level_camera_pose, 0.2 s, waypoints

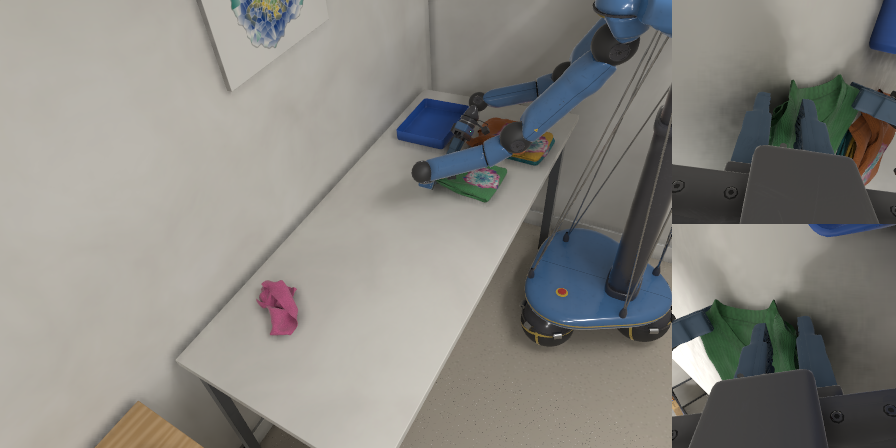R 265 1252 1673, -54 69 -48, 40 71 58, 24. L 173 1252 1539, 24 69 68, 38 -72 59, 24. Base. Camera 2086, -11 68 73, 99 16 0
R566813668446569452540571558024 L543813635524569568538428559024 B500500500

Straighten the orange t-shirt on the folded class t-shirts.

R566811672446570454540570559024 L540811634522570568539429559024
